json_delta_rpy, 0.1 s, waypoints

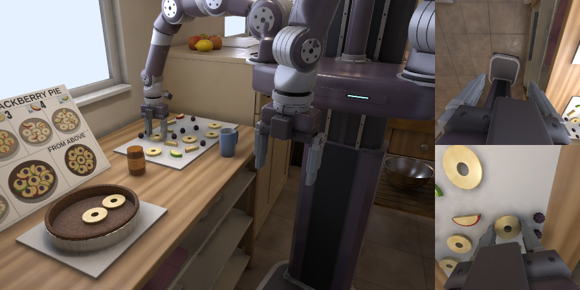R 77 -647 33, 0 0 -100, 30 -95 0, 55. L 350 1 213, 0 0 -100, 0 -100 0, 94. Base. Camera 849 201 502, -74 -53 -42, -59 81 0

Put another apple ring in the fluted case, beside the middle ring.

{"right": {"position": {"x": 2.0, "y": 0.5, "z": 33.8}, "grip": 0.54}, "left": {"position": {"x": 0.5, "y": 0.4, "z": -0.1}, "rotation": {"roll": -0.1, "pitch": 0.0, "yaw": 0.0}}, "base": {"forward": 0.1, "left": -0.1, "turn_left": 0.1}}
